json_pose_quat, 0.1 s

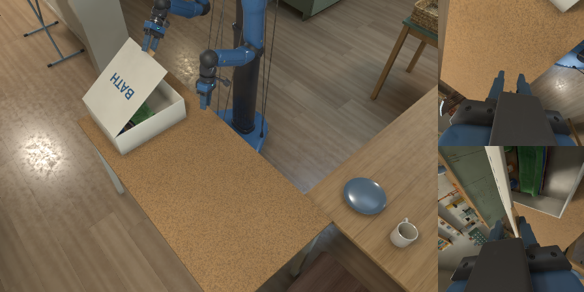R 429 -95 375, 67 31 -67, -71 0 -71, 37. L 384 275 272, 23 12 -97, -87 -41 -26, 30. Base. Camera 990 1158 1408, -36 -47 -81, -78 63 -2
{"right": {"position": [0.429, -0.095, 0.375], "rotation": [0.369, -0.688, 0.603, -0.166], "gripper": 0.037}, "left": {"position": [0.384, 0.275, 0.272], "rotation": [0.112, -0.836, 0.532, -0.068], "gripper": 0.030}, "base": [0.000, 0.000, 0.000]}

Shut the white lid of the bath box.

{"right": {"position": [0.414, -0.095, 0.351], "rotation": [0.375, -0.686, 0.599, -0.172]}}
